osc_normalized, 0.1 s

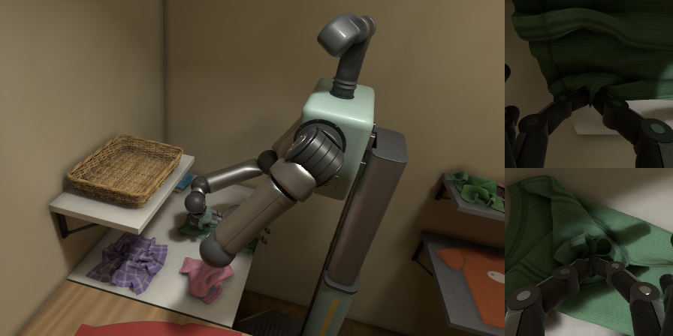R 462 -64 841, 4 -50 -86, -89 -40 20, 0, tips 0 -8 143, 23 81 144, 0 7 148, -23 78 145. L 270 -118 833, 4 -54 -84, 100 1 4, 0, tips 0 12 144, 23 -78 145, 0 -6 147, -23 -77 145. Base. Camera 49 944 1833, 20 -82 -53, -94 -31 13

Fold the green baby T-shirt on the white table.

[-0.002, -0.006, 0.001, 0.000, 0.000, 0.000, 1.00, 0.000, 0.000, 0.000, 0.000, 0.000, 0.000, 0.000, 0.000, 0.000, 0.000, 0.000, 0.000, -0.001, -0.002, 0.000, 0.000, 0.000, 0.000, 1.00, 0.000, 0.000, 0.000, 0.000, 0.000, 0.000, 0.000, 0.000, 0.000, 0.000, 0.000, 0.000, 0.000, 0.000, 0.000]
